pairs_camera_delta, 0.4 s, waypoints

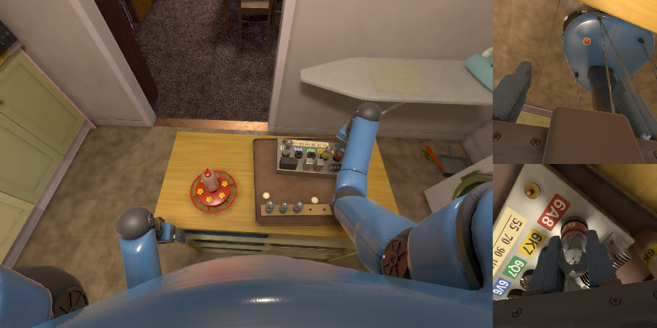R 398 -50 875, 0 50 87, 68 63 -37, 27. L -261 252 685, 0 50 86, 100 -8 5, 94. Base. Camera 835, 0 -50 -86

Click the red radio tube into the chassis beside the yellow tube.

R: position x=+0 y=-1 z=-1 rotation rx=+0.0 ry=-0.3 rz=+0.2 grip=+15 | L: position x=+0 y=+0 z=+0 rotation rx=+0.1 ry=+0.0 rz=+0.0 | base forward=+0 left=+0 turn_left=+0.0
